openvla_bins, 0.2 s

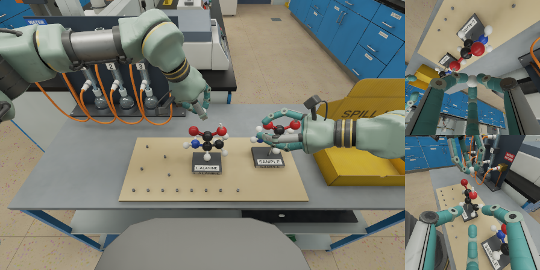R 169 -6 501, -78 -2 63, 61 -27 75, 41, tips 0 -28 146, 25 14 147, -24 14 146. L -3 -73 549, 33 44 83, -93 0 37, 18, tips 0 17 146, 15 -9 146, -14 -8 146. Base. Head 0 48. Camera 1392, 0 -67 -75

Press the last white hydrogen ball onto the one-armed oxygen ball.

128 128 128 128 128 128 73 128 128 128 128 128 128 128 128 128 147 135 123 128 131 125 5 128 128 128 128 128 128 128 128 128 128 128 128 128 128
